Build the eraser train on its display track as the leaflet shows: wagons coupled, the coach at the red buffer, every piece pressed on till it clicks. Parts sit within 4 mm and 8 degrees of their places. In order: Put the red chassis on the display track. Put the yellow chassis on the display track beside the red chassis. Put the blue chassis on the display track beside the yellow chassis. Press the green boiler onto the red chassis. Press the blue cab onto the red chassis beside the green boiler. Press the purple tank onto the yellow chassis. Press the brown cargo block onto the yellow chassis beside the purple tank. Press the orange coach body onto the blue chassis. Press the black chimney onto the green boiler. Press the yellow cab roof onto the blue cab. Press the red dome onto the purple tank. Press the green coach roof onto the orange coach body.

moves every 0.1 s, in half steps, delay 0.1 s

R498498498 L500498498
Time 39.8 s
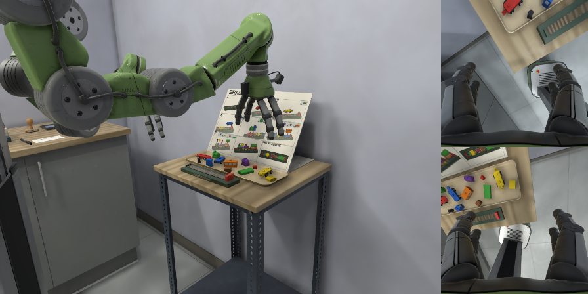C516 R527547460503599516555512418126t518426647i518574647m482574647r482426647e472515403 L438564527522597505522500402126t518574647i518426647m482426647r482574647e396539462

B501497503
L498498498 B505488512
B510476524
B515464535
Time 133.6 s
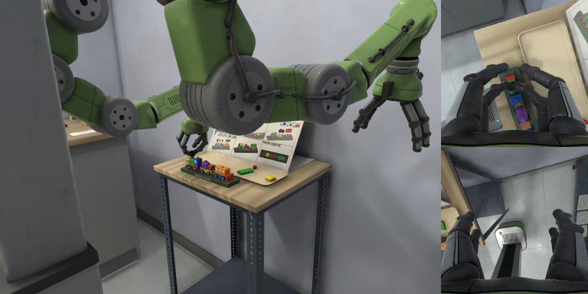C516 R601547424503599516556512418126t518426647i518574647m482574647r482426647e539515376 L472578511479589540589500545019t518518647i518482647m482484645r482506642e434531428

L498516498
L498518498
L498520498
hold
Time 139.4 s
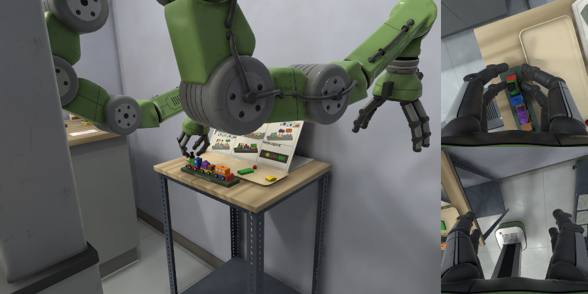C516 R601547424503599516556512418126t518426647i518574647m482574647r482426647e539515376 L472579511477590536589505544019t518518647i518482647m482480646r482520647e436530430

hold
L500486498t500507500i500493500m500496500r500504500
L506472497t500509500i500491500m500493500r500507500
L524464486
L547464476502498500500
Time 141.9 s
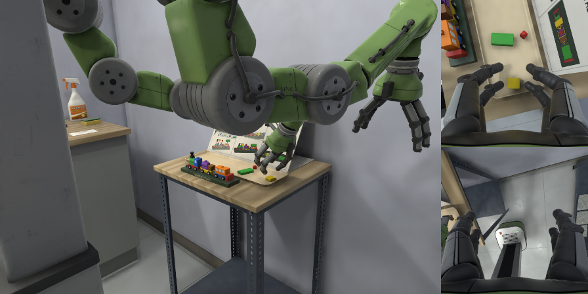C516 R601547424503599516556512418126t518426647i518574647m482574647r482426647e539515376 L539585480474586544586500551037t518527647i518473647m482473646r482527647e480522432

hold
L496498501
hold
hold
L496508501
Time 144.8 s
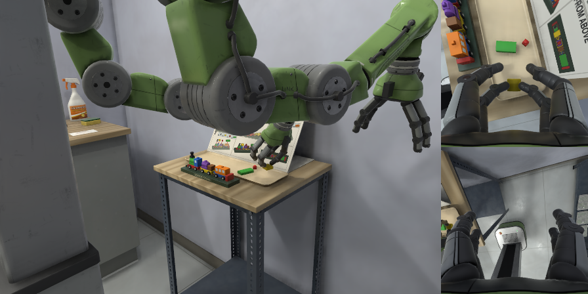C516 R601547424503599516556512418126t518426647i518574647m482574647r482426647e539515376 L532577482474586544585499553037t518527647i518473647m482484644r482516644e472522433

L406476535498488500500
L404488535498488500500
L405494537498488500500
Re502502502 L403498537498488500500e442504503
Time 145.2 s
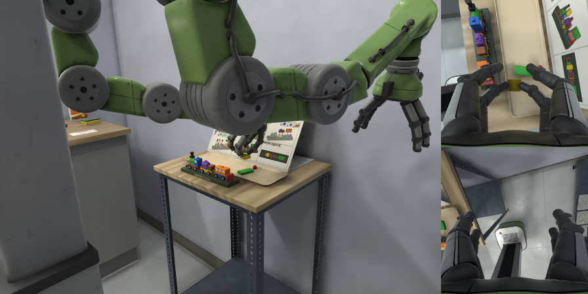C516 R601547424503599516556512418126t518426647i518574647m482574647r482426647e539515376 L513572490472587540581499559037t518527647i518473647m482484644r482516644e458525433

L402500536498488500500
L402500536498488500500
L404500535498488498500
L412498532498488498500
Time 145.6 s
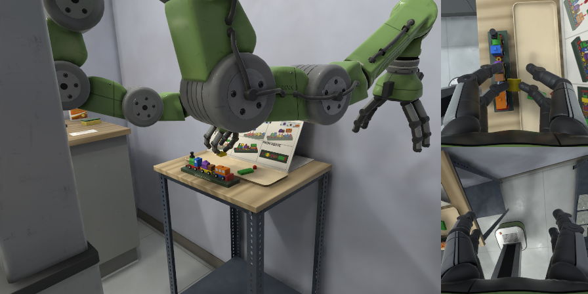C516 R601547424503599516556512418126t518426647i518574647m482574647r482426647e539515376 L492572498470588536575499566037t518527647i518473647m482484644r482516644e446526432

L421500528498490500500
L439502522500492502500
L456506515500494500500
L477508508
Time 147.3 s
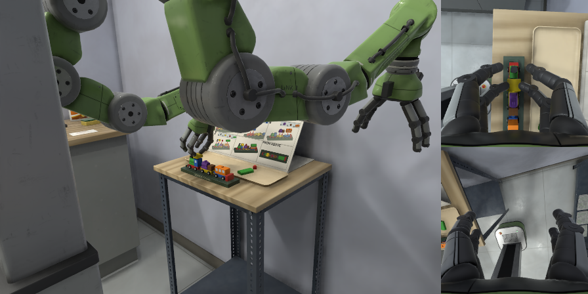C516 R601547424503599516556512418126t518426647i518574647m482574647r482426647e539515376 L476577504469590531570499571037t518527647i518473647m482484644r482516644e439529431

L498508500
L498510498
L498512498
hold
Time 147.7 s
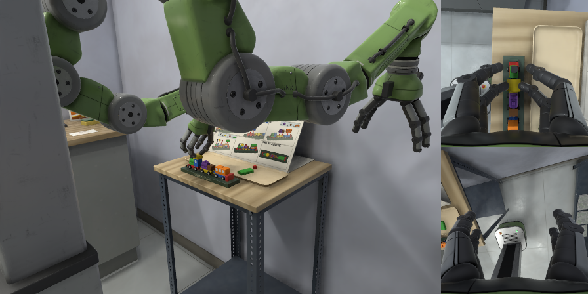C516 R601547424503599516556512418126t518426647i518574647m482574647r482426647e539515376 L476577504470590531570499571037t518527647i518473647m482483644r482515644e439530431

L496512501
hold
L496512499
Lm500496499r500505499
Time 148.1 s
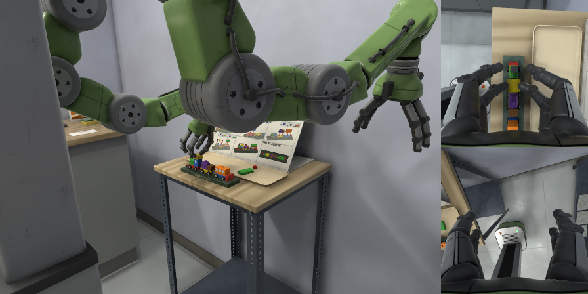C516 R601547424503599516556512418126t518426647i518574647m482574647r482426647e539515376 L476577504470590531570499571037t518527647i518473647m482483643r482515644e439530432

Lm500491499r500507498
Lm500492498r500507498
Lm500489500r500508499
L498500498500500500500m500492501r500510500
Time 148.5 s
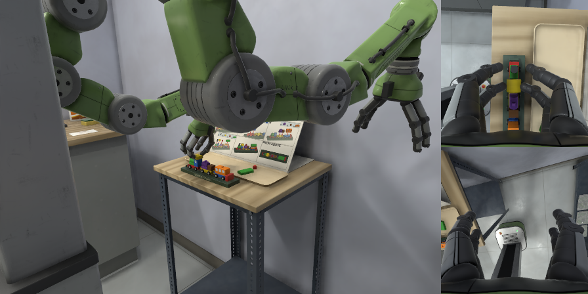C516 R601547424503599516556512418126t518426647i518574647m482574647r482426647e539515376 L476579504469590531570500571037t518527647i518473647m482476642r482521641e439530431

Lm500497503r500508503
Lm500502503r500502503
L498498498m500504503r500497503
Lm500503502r500498503
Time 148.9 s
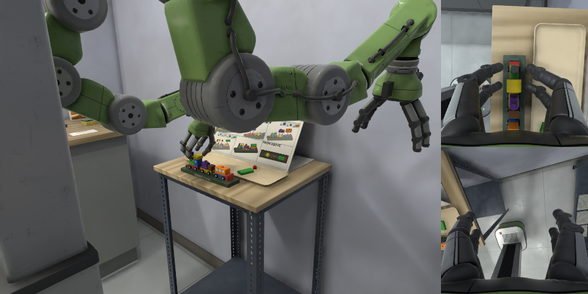C516 R601547424503599516556512418126t518426647i518574647m482574647r482426647e539515376 L476579504469590531570500571037t518527647i518473647m482472645r482528644e439530431

Lr500499502
hold
hold
L498486498t500497500i500503500m500502501r500498501
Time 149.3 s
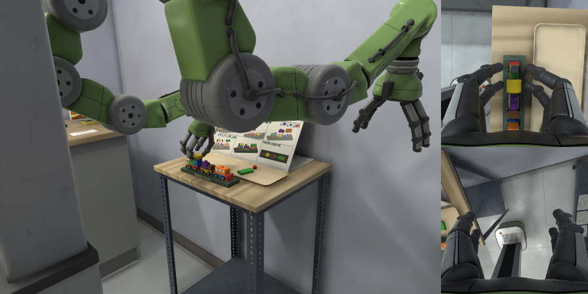C516 R601547424503599516556512418126t518426647i518574647m482574647r482426647e539515376 L476579504469590531570500571037t518527647i518473647m482474646r482527646e439530431

L502474500500502500500t500495500i500505500m500504501r500496501
L522470501500512498500t500495500i500505500m500504500r500496500
L545474503500524498500t500498500i500502500m500502500r500498500
L570484505500538498500t500493498i500510497m500511497r500489497
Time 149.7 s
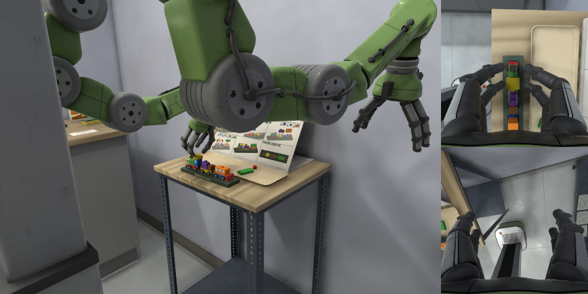C516 R601547424503599516556512418126t518426647i518574647m482574647r482426647e539515376 L479574504472590532574499567028t518522647i518478647m482477647r482523647e441528432

L588492506500546498500t500498500i500502500m500503500r500497500
L596498505502548498500t500495499i500507498m500507498r500493498
L596498507504550497500t500502501i500497501m500497501r500502501
L596500505506550497500i500498501m500498501
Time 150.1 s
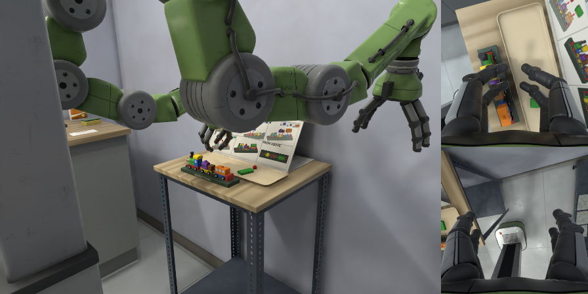C516 R601547424503599516556512418126t518426647i518574647m482574647r482426647e539515376 L498573506484590540592499539019t518518646i518483645m482483646r482517646e448528435

L596498505508550499500r500503501
L596500505510550500500
L592504506512548500500
L576520504510540500500
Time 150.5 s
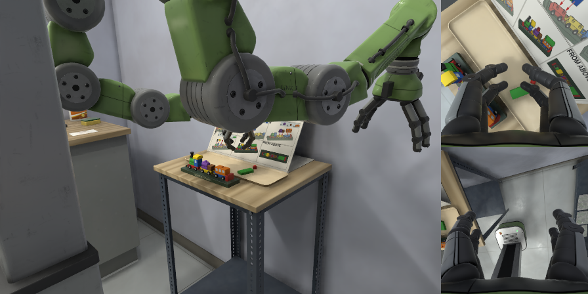C516 R601547424503599516556512418126t518426647i518574647m482574647r482426647e539515376 L520573508499588548600499504023t518520647i518480647m482480647r482520646e456527437

L555536504508530501500
L529544502506516499500
L508540501
L498528500
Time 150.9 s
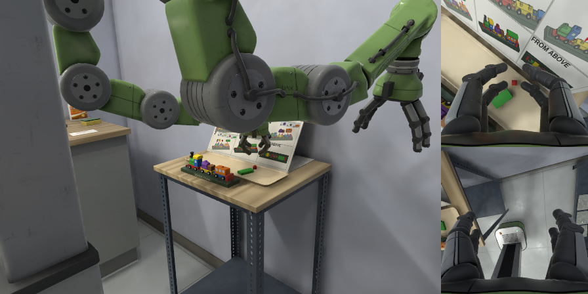C516 R601547424503599516556512418126t518426647i518574647m482574647r482426647e539515376 L530581508506585552599501487024t518520647i518480647m482480647r482520646e459530437

L496514499
L496506499
L498502498
hold
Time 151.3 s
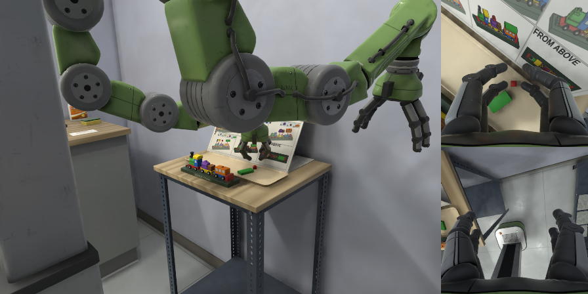C516 R601547424503599516556512418126t518426647i518574647m482574647r482426647e539515376 L530584508507585552599500486024t518520647i518480647m482480647r482520646e458530437

L498500500
hold
hold
L496508499
L496520499
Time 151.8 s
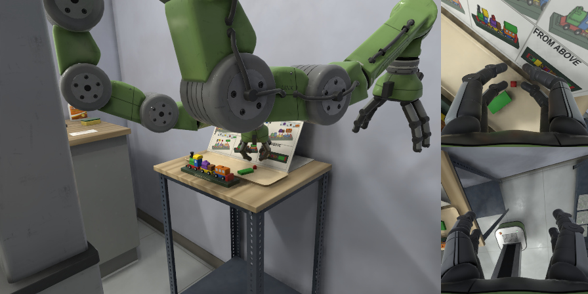C516 R601547424503599516556512418126t518426647i518574647m482574647r482426647e539515376 L530584509507585552599500486024t518520647i518480647m482480647r482520646e458531437

L496524501
L498522500
L498516498
L498510498
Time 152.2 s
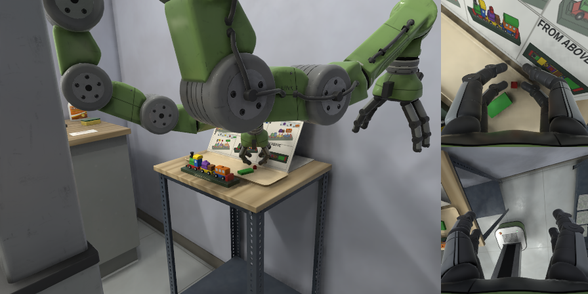C516 R601547424503599516556512418126t518426647i518574647m482574647r482426647e539515376 L530589509507585552599500486024t518520647i518480647m482480647r482520646e458532437

hold
hold
hold
Lm500514496r500487497
Lm500516494r500484494
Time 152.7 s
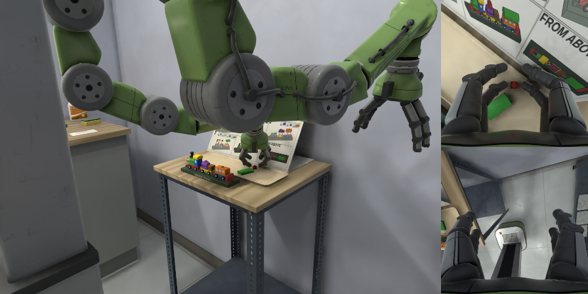C516 R601547424503599516556512418126t518426647i518574647m482574647r482426647e539515376 L530590509507585552599500486024t518520647i518480647m482482646r482518646e458532437

Lm500516494r500484494
Lm500515492r500485492
Lm500515492r500485492
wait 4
L498486498
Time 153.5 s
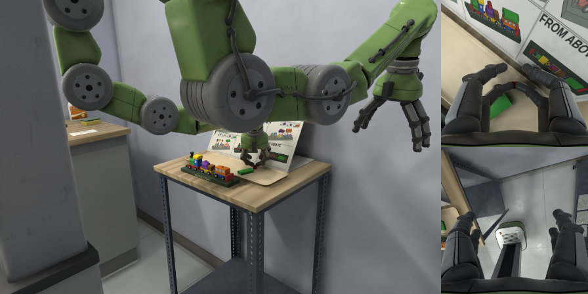C516 R601547424503599516556512418126t518426647i518574647m482574647r482426647e539515376 L530590509507585552599500486024t518520647i518480647m482491643r482510643e458532437

L496470499
L490450498500496500500
L477440494500488500500
L451438487500472500500
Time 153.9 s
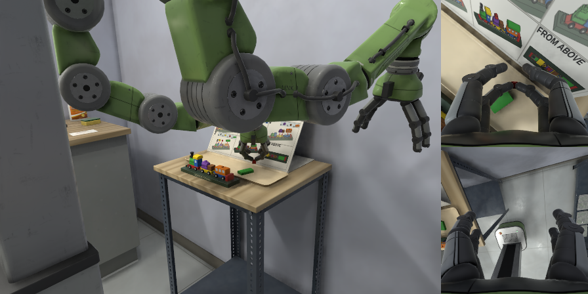C516 R601547424503599516556512418126t518426647i518574647m482574647r482426647e539515376 L528581508506585552599500490024t518520647i518480647m482491643r482510643e457530436

L424446479500458500500
L407462476502446500500
L401480475500442502500
L399494473501440504500
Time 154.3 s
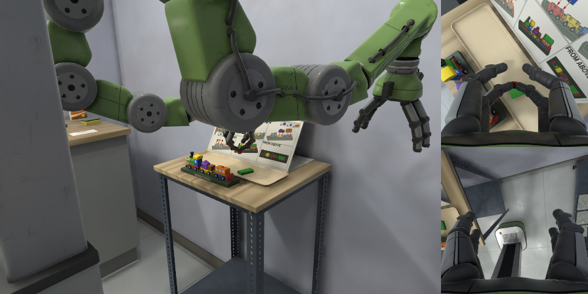C516 R601547424503599516556512418126t518426647i518574647m482574647r482426647e539515376 L509572503488585551597498525024t518520647i518480647m482491643r482510643e450529433

L401500475501440504500
L407500476500442502500
L416500479500448502500
L433502484501460504500
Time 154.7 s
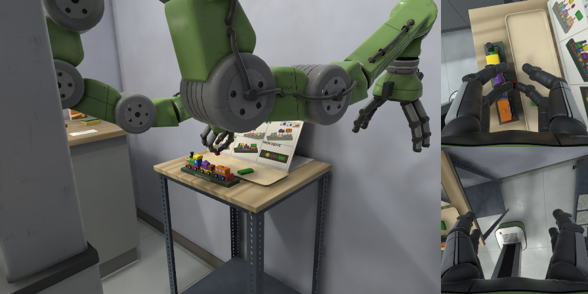C516 R601547424503599516556512418126t518426647i518574647m482574647r482426647e539515376 L490572498469585543579499561024t518520647i518480647m482491643r482510643e444529430

L452506489501472504500
L472508492498484502500
L489508496
L496506499
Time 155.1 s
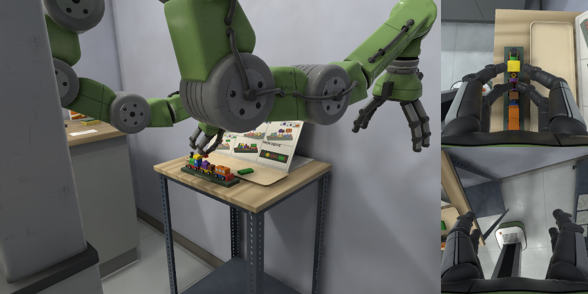C516 R601547424503599516556512418126t518426647i518574647m482574647r482426647e539515376 L483574496462584538571500571024t518520647i518480647m482491643r482510643e443529430

L498504500
hold
hold
hold
L498502498500498498500
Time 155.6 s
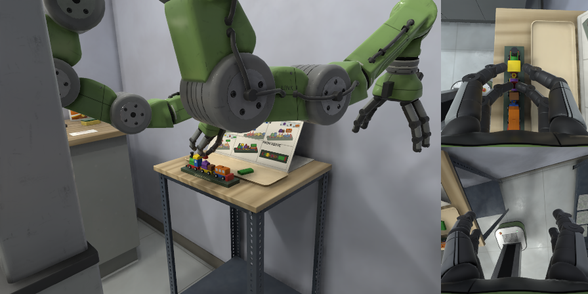C516 R601547424503599516556512418126t518426647i518574647m482574647r482426647e539515376 L483575496462584538571500571024t518520647i518480647m482491643r482510643e443529430

L498504498
L498506500498500498500
L498506500
L498506498
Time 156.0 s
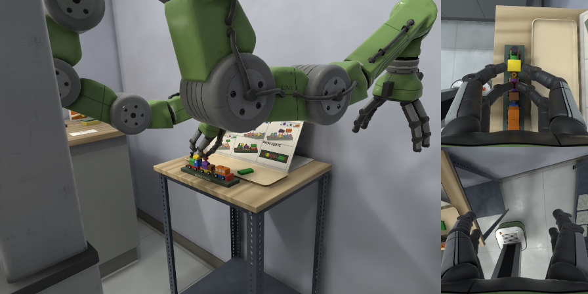C516 R601547424503599516556512418126t518426647i518574647m482574647r482426647e539515376 L483576496463585537570500571024t518520647i518480647m482491643r482510643e443530430

L498506498
L498508498
L498508500
L498508498
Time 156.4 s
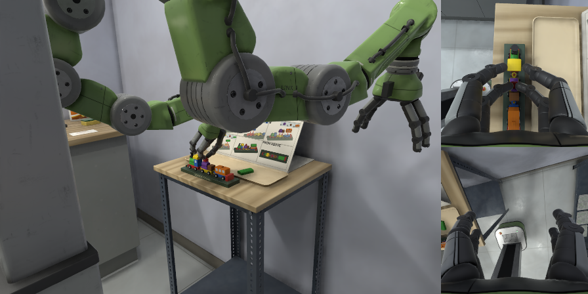C516 R601547424503599516556512418126t518426647i518574647m482574647r482426647e539515376 L483577496463585537570500571024t518520647i518480647m482491643r482510643e443530430

L498508498
Le498494498
L496508501500500500500
hold
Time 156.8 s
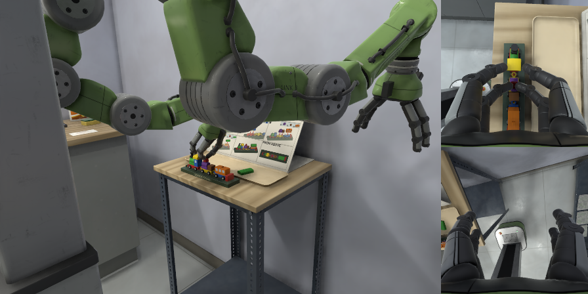C516 R601547424503599516556512418126t518426647i518574647m482574647r482426647e539515376 L483578496463585537570500571024t518520647i518480647m482490643r482509643e443530430

hold
Lm500496499r500505499
Lm500493498r500507498
hold
